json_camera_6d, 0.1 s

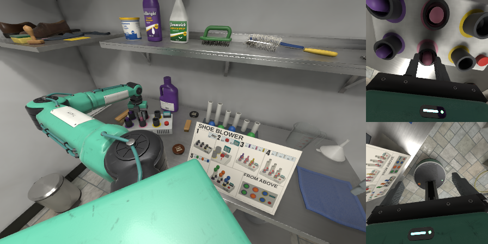R 422 188 248, 0 76 65, 42 59 -69, 110. L -281 -27 864, -1 76 65, 100 -1 3, 34. Base. Head 65 40. Camera 663, 0 -76 -65
{"right": {"position": [0.422, 0.188, 0.248], "rotation": [0.906, -0.274, 0.324, 0.424, 0.585, -0.691], "gripper": 0.110}, "left": {"position": [-0.281, -0.027, 0.864], "rotation": [-0.035, -0.652, 0.757, 0.999, -0.015, 0.033], "gripper": 0.034}, "base": [0.000, 0.000, 0.000], "head": [1.133, 0.703]}

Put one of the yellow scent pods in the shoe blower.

{"right": {"position": [0.422, 0.188, 0.248], "rotation": [0.906, -0.275, 0.323, 0.424, 0.586, -0.691], "gripper": 0.110}, "left": {"position": [-0.280, -0.035, 0.859], "rotation": [-0.034, -0.651, 0.759, 0.999, -0.015, 0.033], "gripper": 0.034}, "base": [0.000, 0.000, 0.000], "head": [1.132, 0.703]}
